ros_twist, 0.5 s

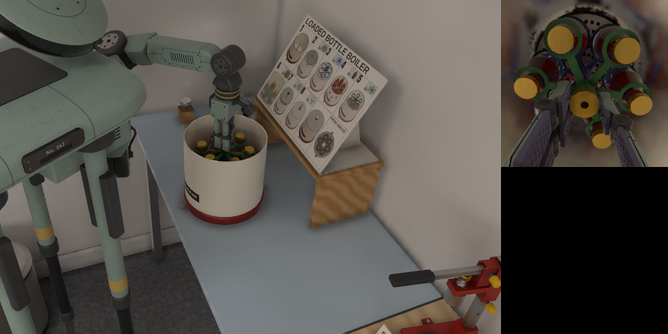R 548 -120 956, 0 0 -100, 99 16 0, 29. Base. Camera -390 -830 1810, 65 43 -63, 59 -81 6

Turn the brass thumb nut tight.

twist: {linear: {x: 0.000, y: 0.000, z: -0.001}, angular: {x: 0.00, y: -0.01, z: -2.06}}
gripper: {position: 0.022}
cmd_vel: {linear: {x: 0.000, y: 0.000}, angular: {z: 0.000}}
